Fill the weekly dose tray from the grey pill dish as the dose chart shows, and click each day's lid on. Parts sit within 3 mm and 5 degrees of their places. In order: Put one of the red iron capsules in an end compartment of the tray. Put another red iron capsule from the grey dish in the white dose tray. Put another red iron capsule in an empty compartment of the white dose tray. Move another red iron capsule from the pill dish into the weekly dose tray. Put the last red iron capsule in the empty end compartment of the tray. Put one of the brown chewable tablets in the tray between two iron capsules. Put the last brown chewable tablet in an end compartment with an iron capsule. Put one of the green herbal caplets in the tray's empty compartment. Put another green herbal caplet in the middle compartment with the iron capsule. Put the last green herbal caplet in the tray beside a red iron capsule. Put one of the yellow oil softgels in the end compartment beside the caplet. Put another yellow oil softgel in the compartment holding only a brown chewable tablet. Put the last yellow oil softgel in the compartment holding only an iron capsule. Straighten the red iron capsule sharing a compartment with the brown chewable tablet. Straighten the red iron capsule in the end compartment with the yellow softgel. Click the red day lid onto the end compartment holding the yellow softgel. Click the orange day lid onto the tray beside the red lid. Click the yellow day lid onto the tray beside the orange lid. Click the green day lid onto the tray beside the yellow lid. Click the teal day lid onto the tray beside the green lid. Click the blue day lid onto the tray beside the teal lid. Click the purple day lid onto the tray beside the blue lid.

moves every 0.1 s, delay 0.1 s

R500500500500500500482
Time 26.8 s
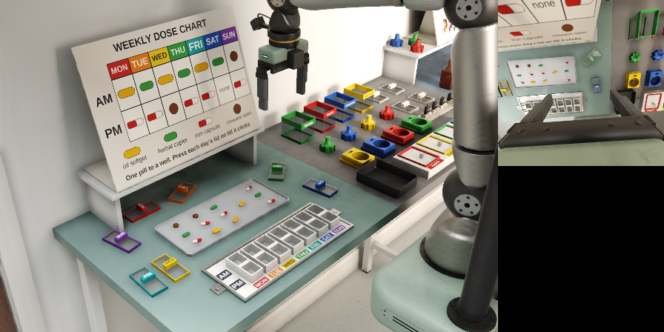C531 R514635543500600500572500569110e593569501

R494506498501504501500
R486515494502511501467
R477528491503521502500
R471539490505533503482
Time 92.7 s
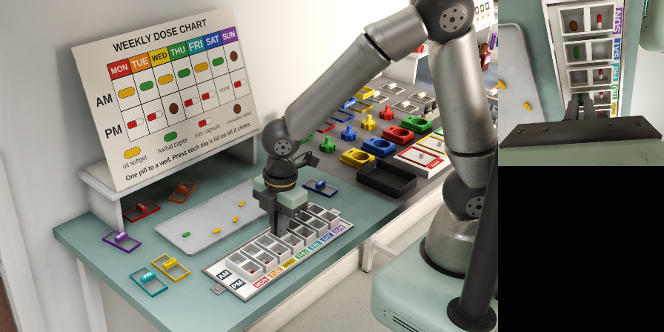C531 R510690492500600500570500428008e579572495

R500500500500500500504
hold
hold
hold
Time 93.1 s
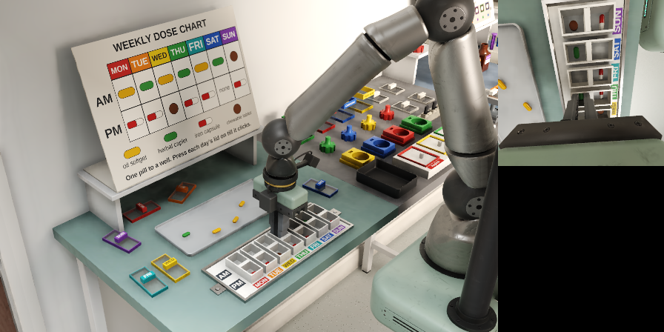C531 R510690492500600500570500428010e579572495

hold
R500500501500500499497
hold
hold
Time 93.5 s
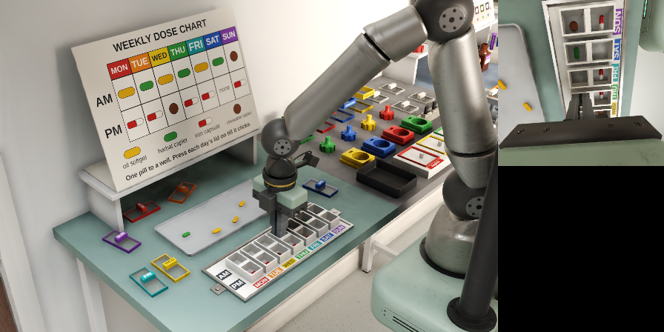C531 R510690492501600500570499428004e579572495

hold
R500486499
R498474500
R488473501
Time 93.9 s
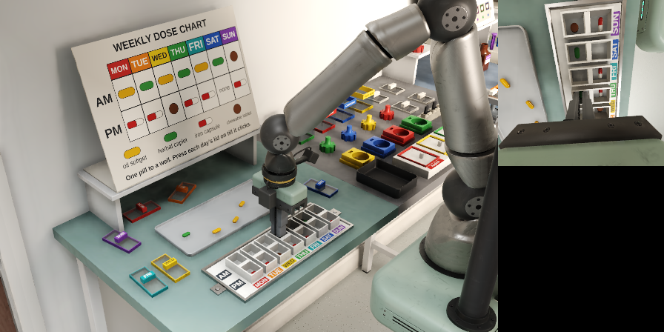C531 R510684492500600500570500428004e582571494

R475479502500501500516
R460485503
R450489505
R445495506
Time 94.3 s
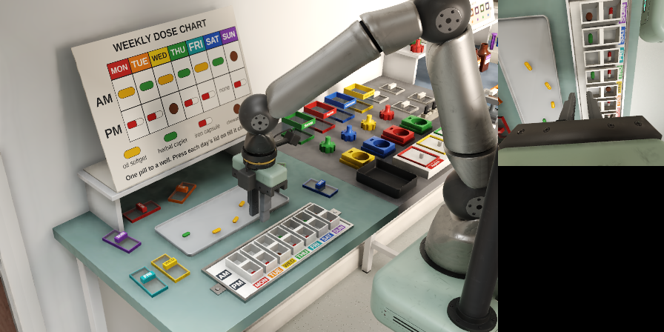C531 R497677493500600500569500428020e577573495

R444498505
R444502505
R446505505500501501500
R456511504
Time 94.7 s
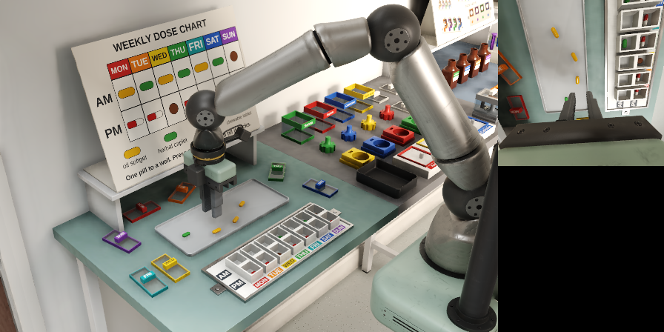C531 R473677496501600500569499427020e558582497

R468515503
R483516501
R495514500
R500508500
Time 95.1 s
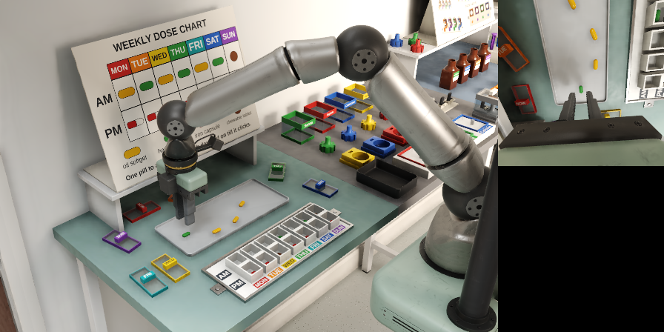C531 R461683497500600500568500427020e545591498

hold
hold
R500509500500501500500
R499518500
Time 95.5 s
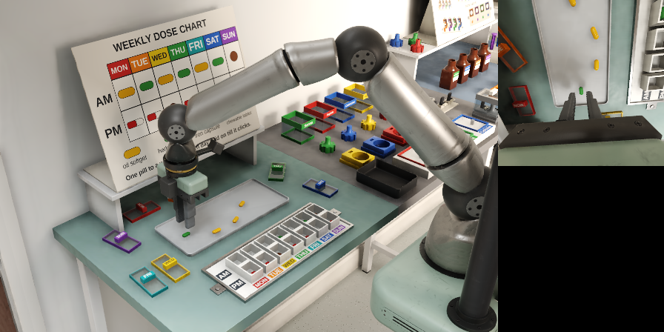C531 R461684497500600500568500427020e545592498

R499518499
R500512500
R500506500
R500503500
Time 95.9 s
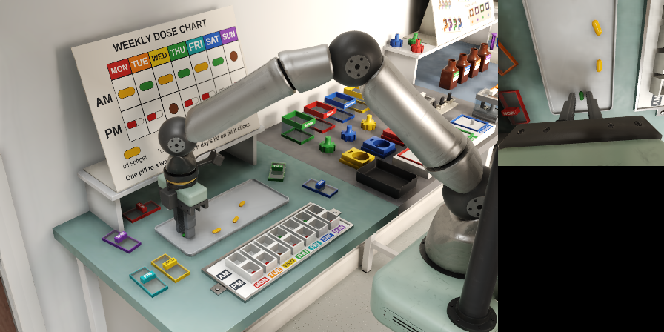C531 R461691497500600500568500426020e542594498

hold
R500500500500500500488
hold
hold
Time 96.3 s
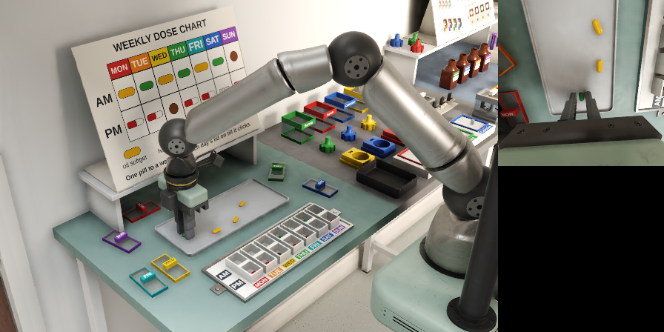C531 R461691497500600500568500426008e542594498

hold
hold
R500500500500500500497
R500500500500500500507
hold
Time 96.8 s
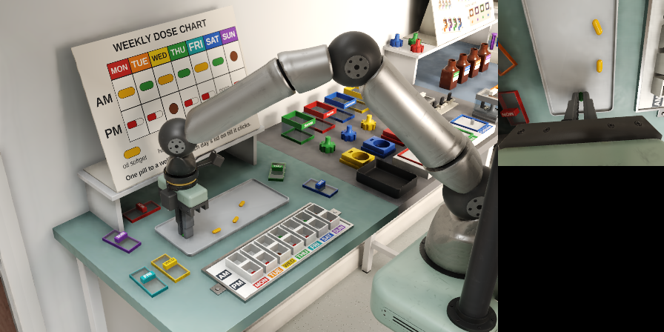C531 R461691497500600500568500426008e542594498

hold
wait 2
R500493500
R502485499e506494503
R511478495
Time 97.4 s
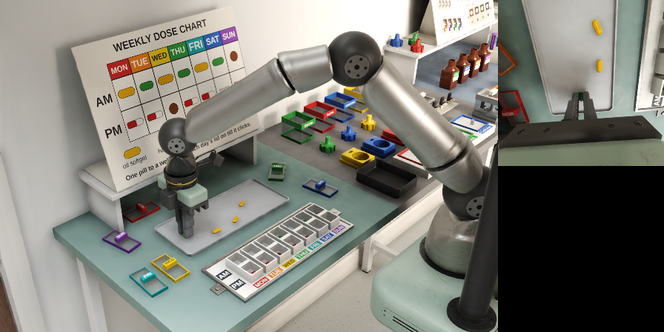C531 R461689497500600500568500426008e544593498

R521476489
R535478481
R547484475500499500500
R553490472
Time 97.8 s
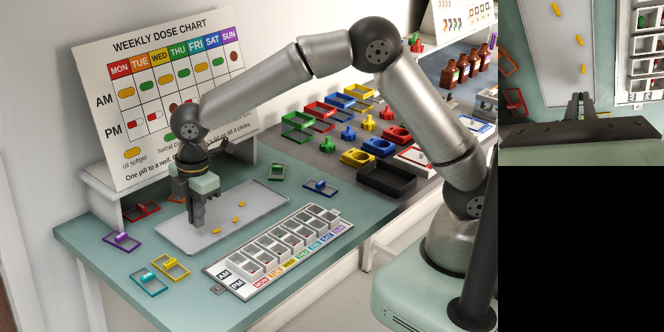C531 R470681492500600500568500426008e552585496

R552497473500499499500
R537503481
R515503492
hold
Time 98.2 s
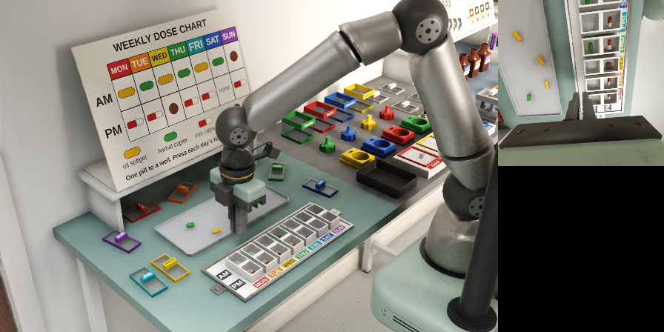C531 R490679481499600500569500427005e569576492

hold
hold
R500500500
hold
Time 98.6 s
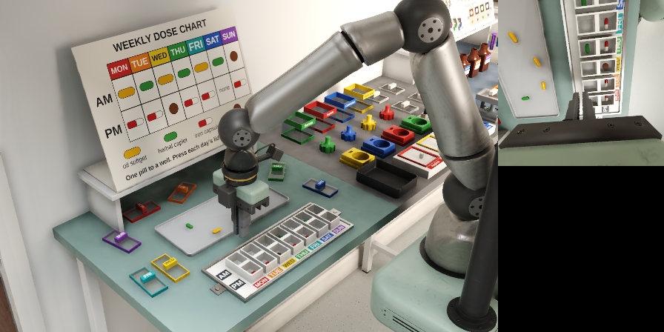C531 R491679481500600500569500427005e569576492

hold
hold
R492499506500491500504
R484497513500480500505
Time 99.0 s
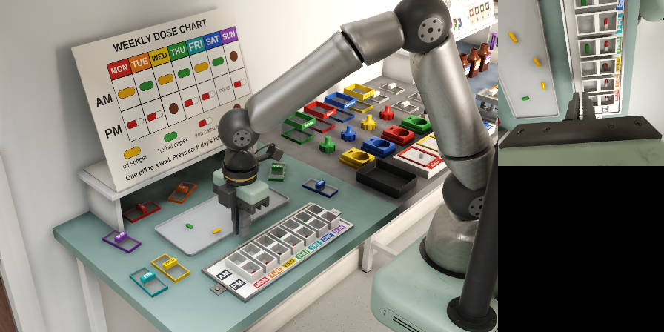C531 R489679482500600500573500431009e568576493

R478497518500470500500
R476496520500462500500
R475497520500458500500
R477498519500457500505
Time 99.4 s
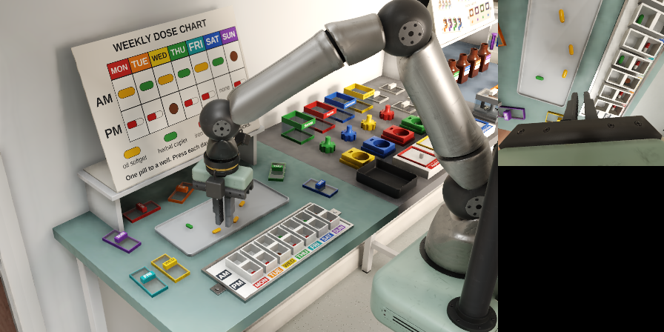C531 R481677489500600500595500470010e563579496

R478499518500457500500
R477499519500457500500
R476501520500458500500
R476503519500459501505
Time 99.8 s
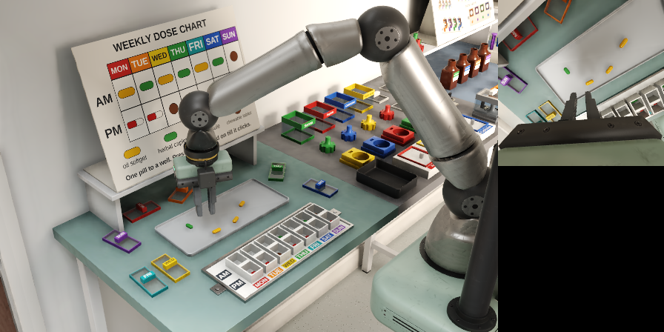C531 R469677498501600500591499541015e553586505

R479509517500464501500
R483514514500471500500
R490515508500483500500
R497513502
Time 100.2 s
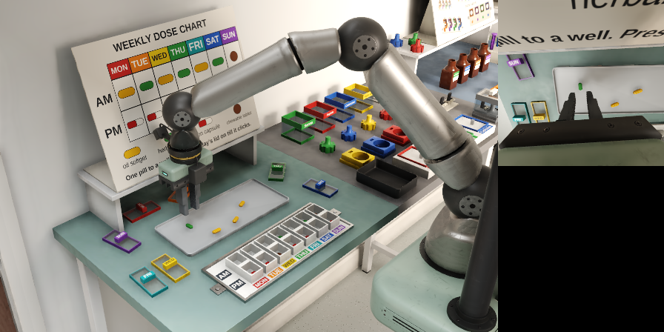C531 R462682504500600500566500575020e547592511

R501507499
R500503500
hold
hold
R500510500500502500500
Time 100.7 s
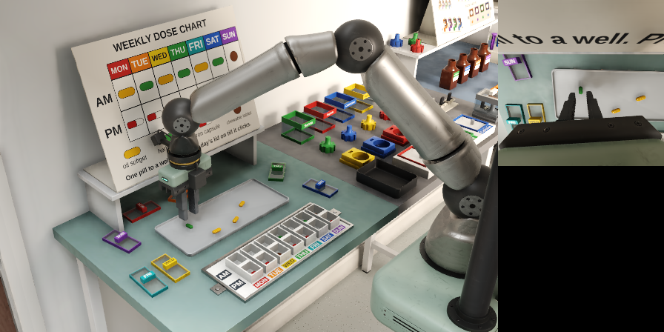C531 R462684504500600500565500576020e546593511

R500519500500503500500
R499518500
R499511500
R500506500
